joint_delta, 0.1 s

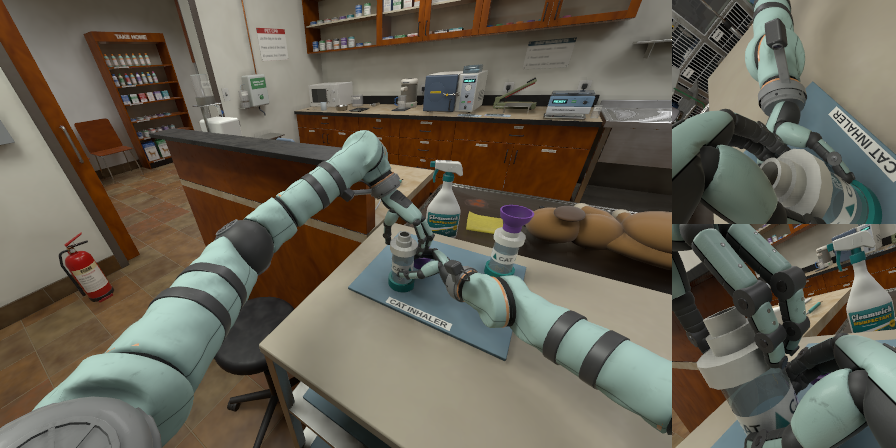R joints 84 14 -75 59 -101 8 -111, 590 219 61, -16 91 -38, 98 20 6, 40, tips 13 11 105, 18 64 105, 5 63 104. L joints 78 50 -39 60 143 -114 -24, 586 223 116, 0 0 -100, -1 100 0, 56, tips 13 -5 104, 17 -73 106, 3 -73 105. Torso joints 247. Base. Camera 136 54 451, 69 52 -51, 57 -82 -7

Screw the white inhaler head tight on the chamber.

R500499498498508498493485t498526494i499484497m500493498 L501499500498500499500516t500508500i500492500m500493500 B500500500
